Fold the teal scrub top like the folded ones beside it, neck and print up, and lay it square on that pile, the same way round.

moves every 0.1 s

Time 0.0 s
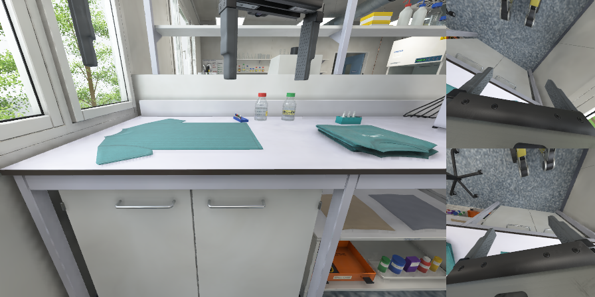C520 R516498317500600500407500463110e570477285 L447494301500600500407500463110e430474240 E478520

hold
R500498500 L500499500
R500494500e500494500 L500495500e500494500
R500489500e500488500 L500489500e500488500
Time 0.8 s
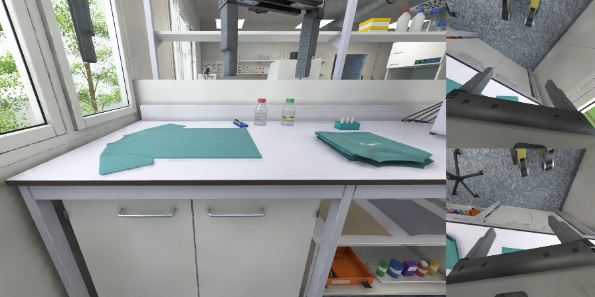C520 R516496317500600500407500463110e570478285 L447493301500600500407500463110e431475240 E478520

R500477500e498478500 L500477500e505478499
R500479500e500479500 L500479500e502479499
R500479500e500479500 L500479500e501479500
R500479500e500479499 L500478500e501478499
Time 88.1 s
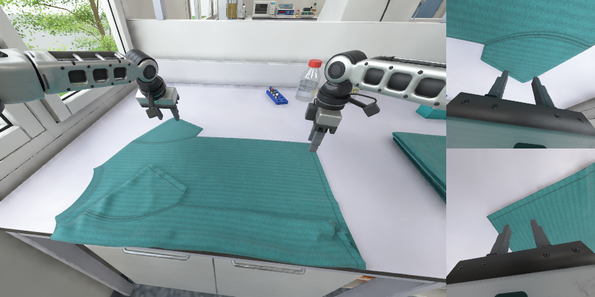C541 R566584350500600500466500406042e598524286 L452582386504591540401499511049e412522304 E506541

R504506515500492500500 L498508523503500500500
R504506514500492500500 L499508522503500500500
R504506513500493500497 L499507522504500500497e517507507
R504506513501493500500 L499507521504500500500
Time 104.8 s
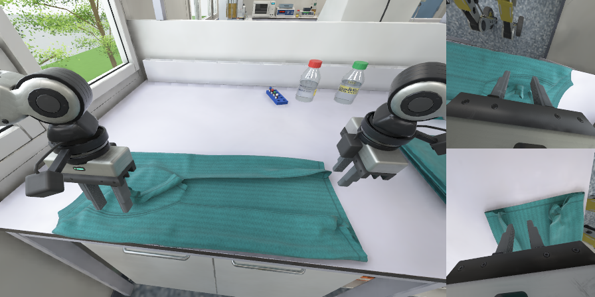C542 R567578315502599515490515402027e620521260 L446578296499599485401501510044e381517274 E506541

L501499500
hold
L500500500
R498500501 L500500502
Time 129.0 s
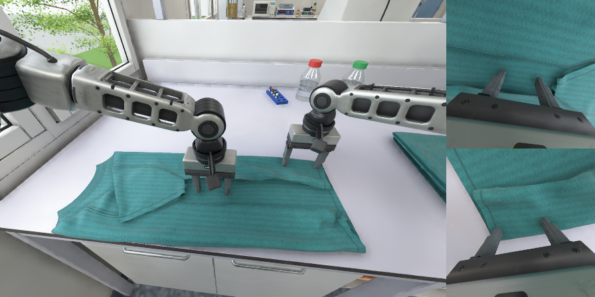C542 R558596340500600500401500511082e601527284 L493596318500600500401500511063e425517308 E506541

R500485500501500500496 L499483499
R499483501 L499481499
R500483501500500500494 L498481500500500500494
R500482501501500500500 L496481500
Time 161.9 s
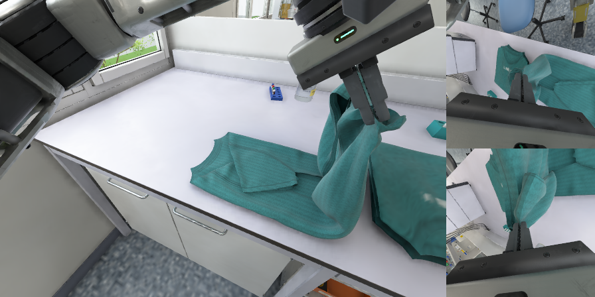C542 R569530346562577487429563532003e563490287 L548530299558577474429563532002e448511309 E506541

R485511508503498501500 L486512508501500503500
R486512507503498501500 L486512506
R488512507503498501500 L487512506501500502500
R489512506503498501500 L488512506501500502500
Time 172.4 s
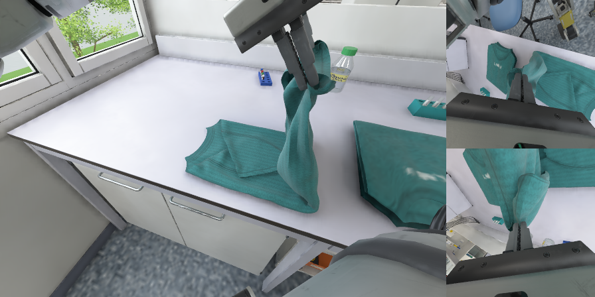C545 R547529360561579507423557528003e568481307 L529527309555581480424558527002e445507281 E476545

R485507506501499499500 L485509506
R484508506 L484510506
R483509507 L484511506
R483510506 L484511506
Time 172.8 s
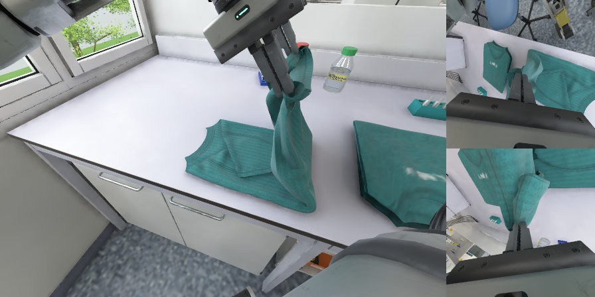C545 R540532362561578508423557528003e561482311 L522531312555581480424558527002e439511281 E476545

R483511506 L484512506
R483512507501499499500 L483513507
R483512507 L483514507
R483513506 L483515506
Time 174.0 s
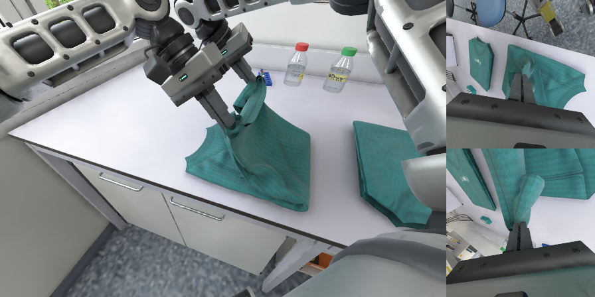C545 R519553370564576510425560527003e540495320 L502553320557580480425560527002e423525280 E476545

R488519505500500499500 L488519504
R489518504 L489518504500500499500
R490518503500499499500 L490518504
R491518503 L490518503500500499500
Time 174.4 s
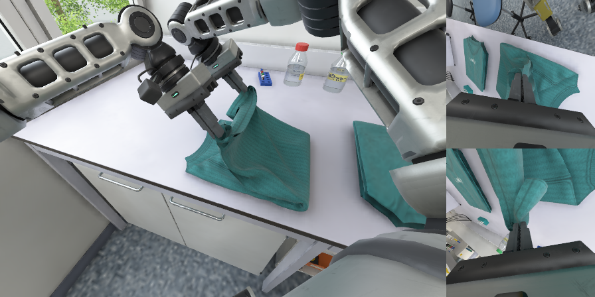C545 R515561372565575510425561527003e534501322 L497561321557579479425561527002e420530279 E476545

R492518503500500499500 L491518503
R493517503 L492517503499500499500e496508498
R493516503500500499500 L493516503e496505498
R494515502e493517503 L494516502e498507497
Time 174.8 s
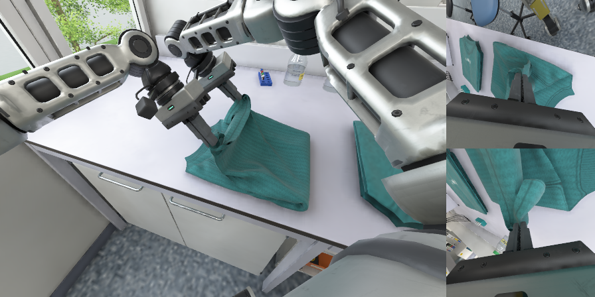C545 R511568373566574510426562527003e529507323 L494568323558578479426562526002e418533278 E476545

R495515502500499499500e495516504 L495515502
R496513502e496513504 L496513502500500499500
R496513501 L496513501
L497508500
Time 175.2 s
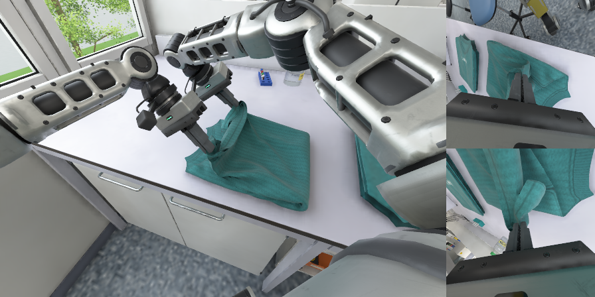C545 R510574373567574510426563526003e527513324 L492574323559578479427563526002e417537277 E476545

R499502500 L499502500
hold
L500500500
R500500500500500499500
R500500500
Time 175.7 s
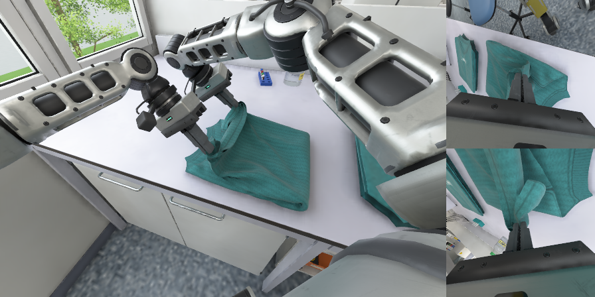C545 R510574373567574511427563526003e527514324 L492574323559578479427563526002e417538277 E476545

hold
hold
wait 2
R499502501 L498502500500500499500
R498505501 L497504501
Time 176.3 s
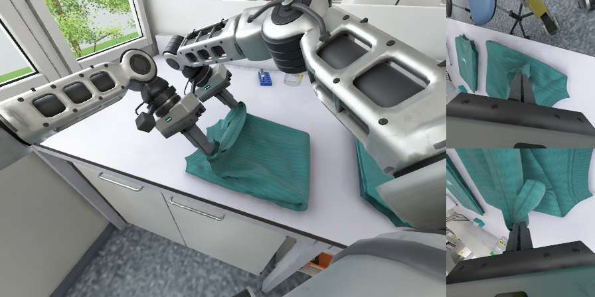C545 R509574374567573511427563526003e526514324 L492574323559578479427563526002e416538277 E476545

R496507501 L495506501499500498500
R496508502500500499500 L494507501499500498500
R496509502 L494509501499500498500
R496511501500500499500 L494510501499500498500
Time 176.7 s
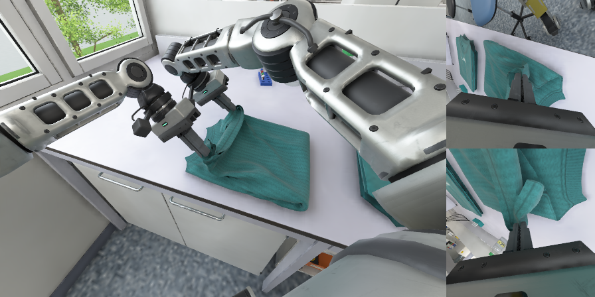C545 R508578374568573510428564526003e524518323 L489578324562576478429566525002e415541276 E476545

R496511502500500499500 L494511501499500498500
R495512502 L493512501499500497500
R495512502500500499500 L494513501499500497500
R497513502 L494512501499500497500
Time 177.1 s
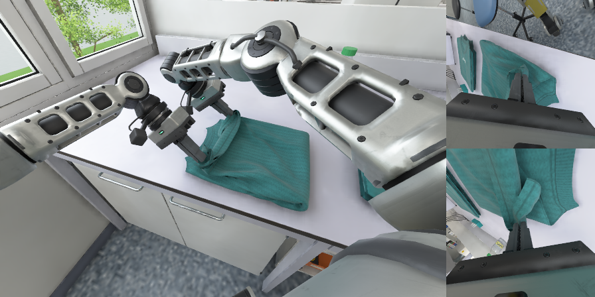C545 R506583375569572510428565526003e520523323 L486583324565573477432569524002e415545275 E476545

R497512501500500499500 L495511501
R497512501499500499500 L496512501500500498500
R497510501 L497511501500500498500
R498509501500500499500 L497510501499500498500
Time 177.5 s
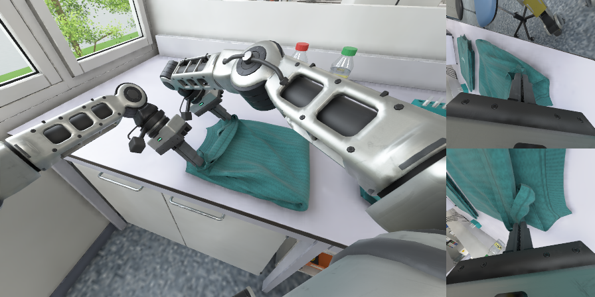C545 R505587375569571509429566526003e516529321 L485588325567571476433571524002e414548274 E476545

R499508501 L498508501
R499506501 L499506500
R500503501 L499503500500500499500
hold
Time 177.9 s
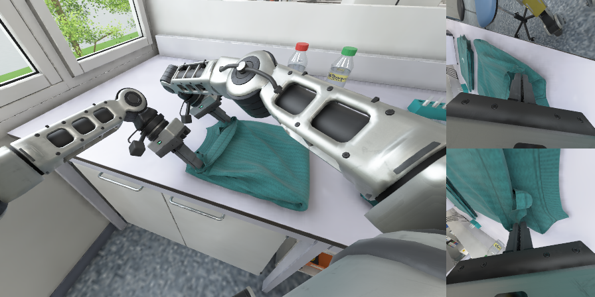C545 R504590376570571509429566526003e514532320 L484590325568569476435572524002e415550274 E476545

L500500500
hold
R500500500
R500501500500500500510 L500501500500500501510
R499501500500500501504 L500501500500500502505
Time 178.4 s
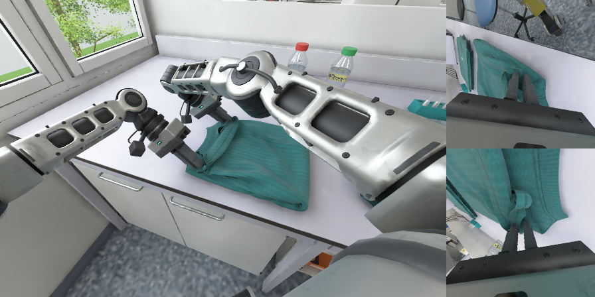C545 R504590376570571509429566526013e514532320 L484590325567570476434571524012e415550274 E476545

R499502500500500502497 L500502500501500502500
R499502500501500503500e509497504 L499502500501500503506
R499502500501500504494 L498502500501500504508
R499502501501500504505 L499502501501500504500
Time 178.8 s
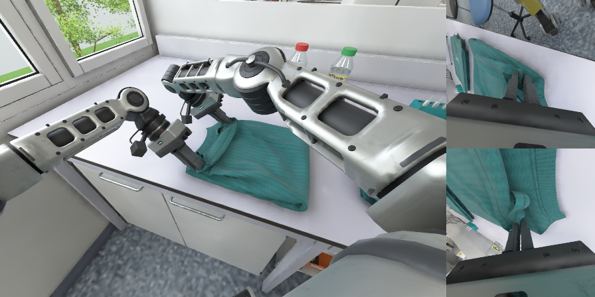C545 R504591376566574510426562526005e517531322 L484591325564574477431568525013e415549274 E476545

R498502501502500504509 L499502501502500505500
R496502501502500505500 L497501501502500506500
R496501501502500505500 L495501501502500506500
R495501502502500506500 L495502502502500506500
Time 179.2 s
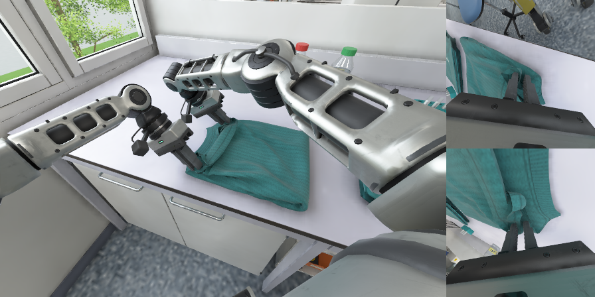C545 R502592376561578513422556528014e520529323 L482592325557579479425561526013e414547274 E476545

R494502502502500506500 L494502502502500506503
R494502502502500506500 L494501502502500506500e499490502
R493501502502500505500 L494501503503500507500
R493500503502500506500 L493501503503500507500
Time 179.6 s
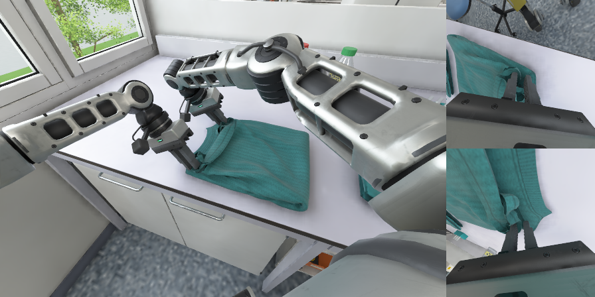C545 R499592377554583515418548530014e522527324 L480593327549585482420552529016e414543275 E476545

R492501503502500506500 L493501502502501506500
R492501503502500506500 L492501502502500506500
R491501503502500506500 L492500503502500507500
R491500504502500506500 L491500503502500507500
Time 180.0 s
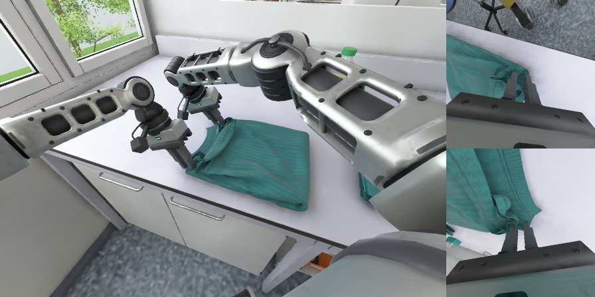C545 R496593379546587518414540531014e524526325 L476593328541590485415544530016e414540276 E476545

R490500504502500506500 L491501503502500506500
R491501503502500506500 L491501503503500506500
R492501503502500506500 L491500503503500507500
R493501503502500506500 L493500503502500507500
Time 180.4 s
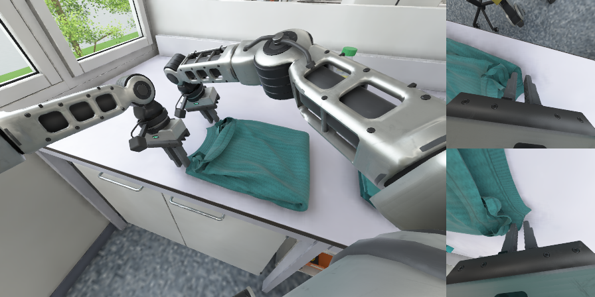C545 R492593380539590520411531532014e525526325 L472593329532594488411534532016e414538276 E476545

R494500502502500506500 L494500502502500507500
R495500502502500506500 L495501502502500507500
R496500501502499506507 L497500502502500506505
R498500501501499506500 L498499502502499506500
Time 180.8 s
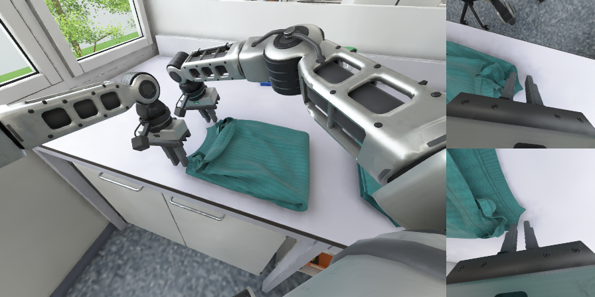C545 R490593381530592523408522532021e529525326 L471593330523597491409524532021e415536277 E476545

R499497500500498506510 L499497501502498506505
R500494500500498506500 L499494501502498506500
R500491500500498505505 L500491500502498505505
R500489500499498505500 L500488500502498505500
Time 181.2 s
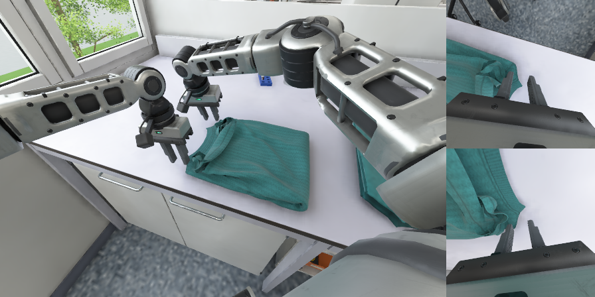C545 R490590381522595524406515530030e534522327 L470590330515599495406516530031e416532277 E476545

R501487500499498505505 L500487501502498506504
R502485500500498506500 L501485501501498506500
R503485500500498505504e515488500 L502484501501498505505e507484502
R503483500500498505500e513488500 L503484501501498505500
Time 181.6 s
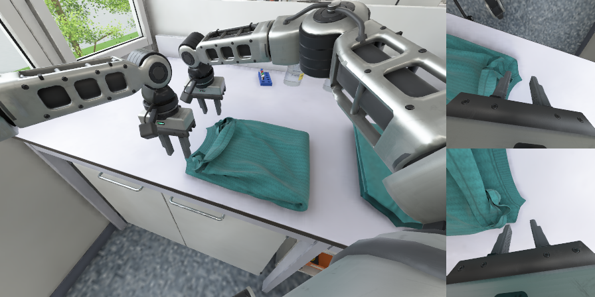C545 R491584381514596524404507527039e541518328 L471584331507600498404507527040e418526278 E476545

R503483499499498505505e514491500 L503484500501498505504
R504483499499498505500e515490499 L503483501502497505500
R504485500500498504500e513492499 L503484501502498504500
R502491500 L502491500
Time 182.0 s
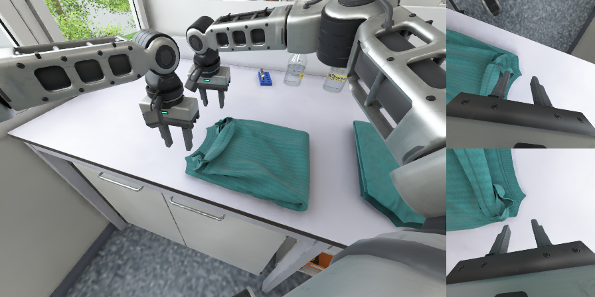C545 R492577381507597524403501524044e547513327 L472577331500600500403500525044e421521279 E476545

R501497500500500501500 L501497500
R500500500
hold
R501500499499499500505
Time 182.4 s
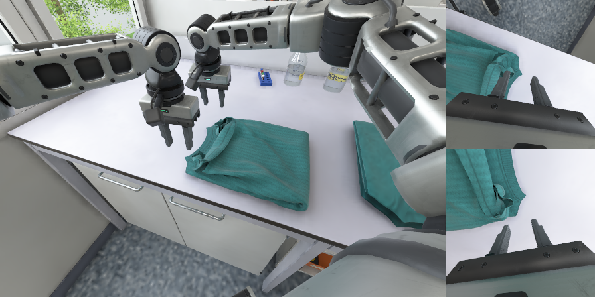C545 R492576381506597524403500524044e548513327 L472577331500600500403500525044e422520279 E476545

R504501494498494499500 L498500499
R507501490498489499511 L497500498500500500503
R508500488498486499500 L496499498
R508500487497485499517 L496499498
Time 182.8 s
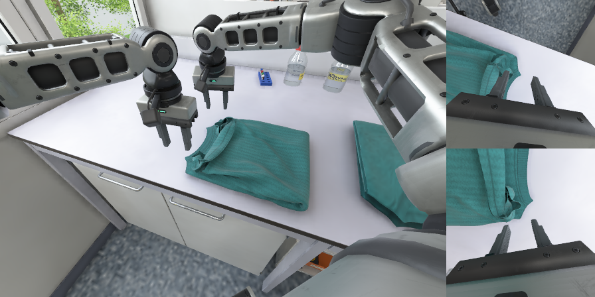C545 R495577376504598522400502507058e553513327 L471576330500600500403500525047e421520279 E476545

R508501487496484499500 L495499497
R508502486496484499507 L495499496
R508502486497484499500 L494498496
R508502486497484499507 L493498496500500501503
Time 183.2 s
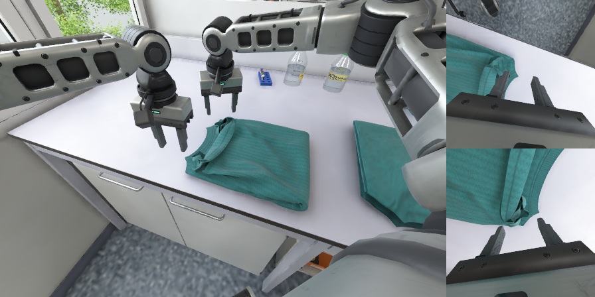C545 R498577371501598518401503486068e560513326 L469576329500600500403500525047e418520277 E476545

R508502487496483499500e513498497 L494498496
R508502486496483499507 L494499496
R508503486496483499500 L493498495
R507503486496482499507 L492498495500500500503
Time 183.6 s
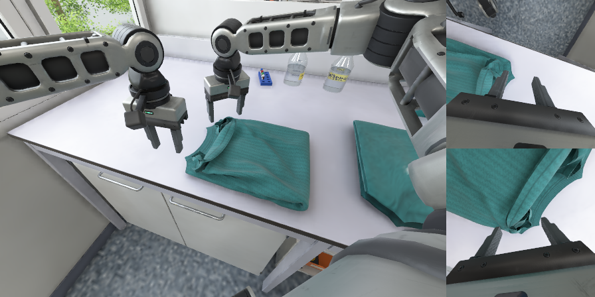C545 R502578364498599512409503458090e566513325 L466575327499600500403499525053e415519276 E476545

R507504487496482499500 L493498495
R507504487497482499507 L493498496
R506504487497482499500 L493498496
R505504487496482499507 L493499495500500500504
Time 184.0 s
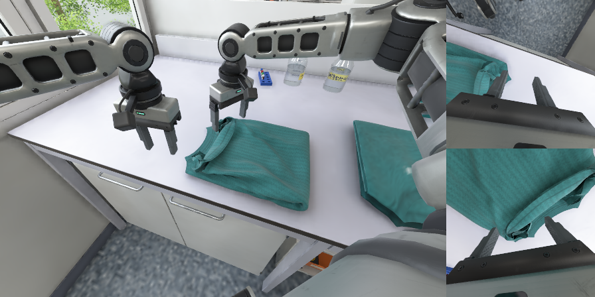C545 R505580359497600506424502435104e570515324 L463574325499600500403499525057e412519274 E476545

R504504487496482498500 L493499495
R505505488497483498500 L493498496
R505507489498485499500e504500499 L493498496
R504508490498487499504 L494498496
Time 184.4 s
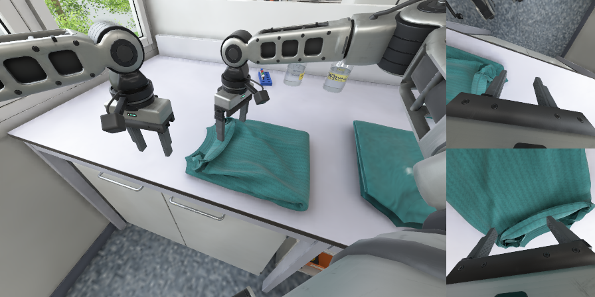C545 R507583354498600502442500419107e573516324 L460574323499600500403499525057e409519272 E476545

R503510491499488499500 L495499496
R503513491499489499500 L495499497500500500503
R503514492500489499500 L495499497
R503514492500490499500 L495499497
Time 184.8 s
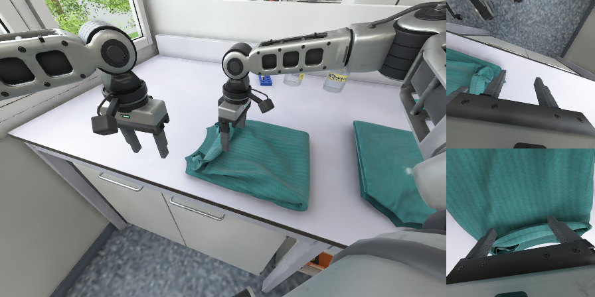C545 R508588350499600501457500410107e574518324 L457573321499600500403499525060e406519271 E476545

R502514492499490499500 L496499497
R502513494499491500500 L497499498
R501508496500495500500
hold
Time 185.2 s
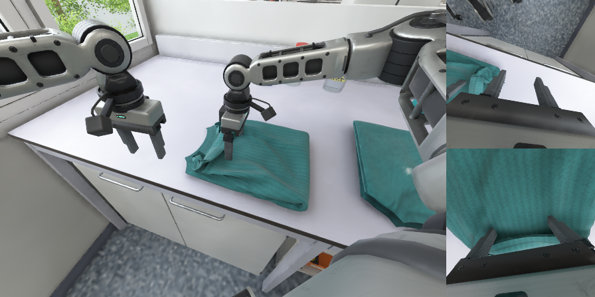C545 R509592348500600500466500406107e575520324 L456573321499600500403499525060e405518270 E476545

hold
R499500501
R497501502
R495501503
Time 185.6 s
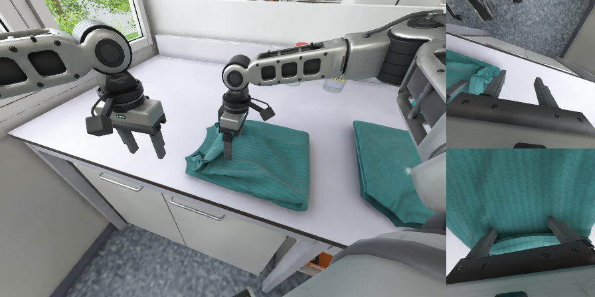C545 R508593348500600500466500406107e574521324 L456573321499600500403499525060e405518270 E476545

R493501503
R492500503500499500500
R492500503
R492501503
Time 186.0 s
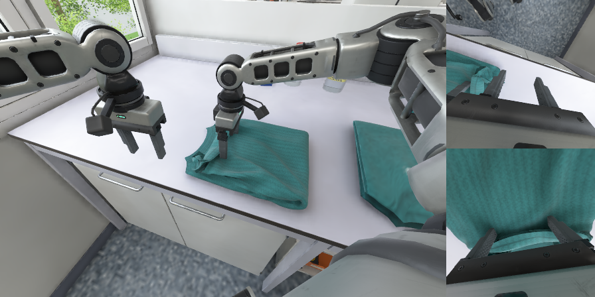C545 R504593349500600500467500406107e571521325 L456573321499600500403499525060e405518270 E476545

R491501504
R490500504
R490500503
R490500503
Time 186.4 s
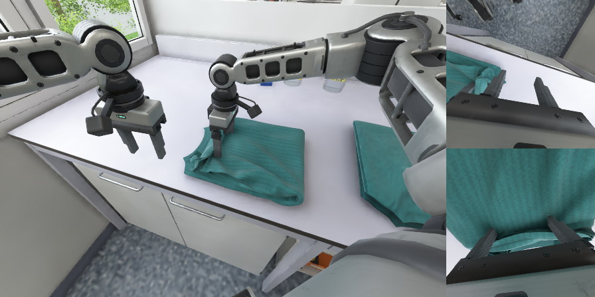C545 R500593351500600500467500406107e567521326 L456573321499600500403499525060e405518270 E476545

R490500504
R490501504
R490501503e488498502
R490500503
